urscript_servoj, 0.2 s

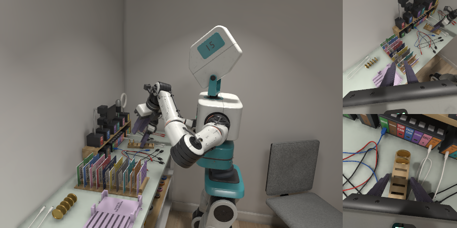R joints 17 38 -5 94 42 -82 -5, 540 -387 28, 41 9 -91, 21 -98 0, 76. L joints 97 72 -59 130 101 -85 27, 408 212 370, 47 -33 -82, -57 -82 0, 30. Torso joints 394. Base. Camera 128 1218 767, 12 -95 -29, -99 -14 5
servoj([0.3046, 0.6641, -0.0936, 1.6335, 0.7342, -1.4312, -0.0878]) # right
rq_move(104) # right
servoj([1.6859, 1.2583, -1.0299, 2.2750, 1.7575, -1.4854, 0.4739]) # left
rq_move(195) # left
set_torso([0.394])
set_base([0.000, 0.000, 0.0000])

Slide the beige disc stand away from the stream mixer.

servoj([0.2940, 0.6569, -0.0976, 1.6193, 0.7255, -1.4068, -0.0950]) # right
set_base([0.000, 0.000, 0.0002])
